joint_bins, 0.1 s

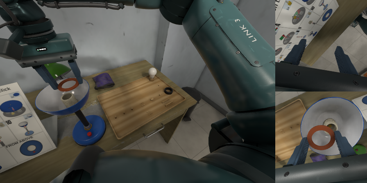R joints 119 1 -95 79 -61 92 78, 404 73 303, 0 -1 -100, 1 100 -1, 57. L joints 115 73 -88 108 105 -111 -20, 381 361 300, 1 0 -100, -85 -52 -1, 64. Torso joints 321. Base. Head -22 45. Camera 105 -30 501, 66 -26 -71, -37 -93 0

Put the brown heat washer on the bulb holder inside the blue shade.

125 126 126 129 126 124 129 109 128 128 128 128 128 128 128 148 128 128 128 128 128 128
